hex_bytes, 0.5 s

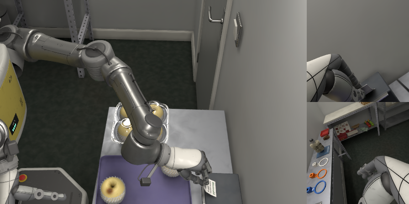R -232 751 359, 76 64 -12, -43 36 -83, 104, tips 9 -10 133, 25 112 135, 7 113 135, -11 113 131. L 151 902 559, 47 88 -2, -88 47 3, 0, tips 17 -44 134, 18 -56 136, 7 -47 71, -11 -45 63. Base. Camera 1023, 0 71 70, 100 0 0

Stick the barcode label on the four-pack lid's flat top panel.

80080080080080080000080080080080080080080080080080080080072B73A5948257FA801FFF8027F47FE8008008008007F97E78007EB7ED800800800
